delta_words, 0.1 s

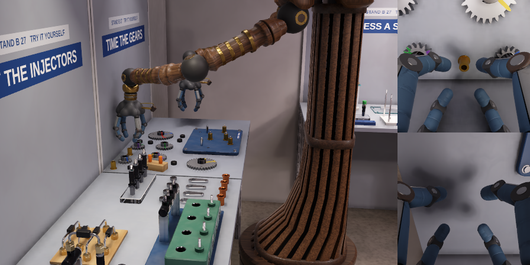R -51 632 2616, 0 100 0, -80 0 -60, 79, tips 0 -49 179, 50 0 179, 0 50 179, -50 0 179. L -325 650 2109, -5 100 1, 60 4 -80, 61, tips 0 40 179, 40 0 179, 0 -41 179, -40 0 179. Base. Camera 742, 0 29 96, 100 0 0

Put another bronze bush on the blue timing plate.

R right 0 open 1t500500500i501500500m500500500r500500500 L left 3 down 31 away 1 close 21t500488500i488500500m500513500r512500500 B500500500
